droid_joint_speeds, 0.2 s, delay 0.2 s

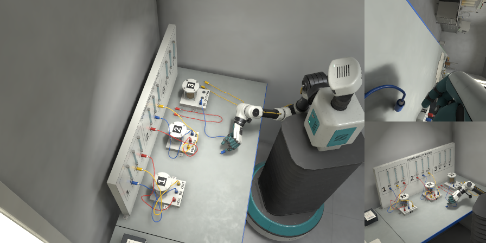R joints -4 8 125 55 -73 -114, 443 -112 60, 80 19 -57, -23 97 0, 15, tips 15 26 124, 15 68 125, 7 43 74, -10 40 66, -21 39 59. Torso joints 312. Base. Camera 784 758 1762, -6 -53 -85, -99 14 -1

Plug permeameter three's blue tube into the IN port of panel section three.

[0.32, -0.29, -0.16, -0.41, -0.68, 0.44, 0.97, 0.005, 0.013, -0.005, 0.006, -0.020, 0.000, 0.000, 0.007, 0.002, -0.005, 0.000, -0.001, -0.001, 0.005, 0.000, 0.000, 0.000, 0.000, 0.00]
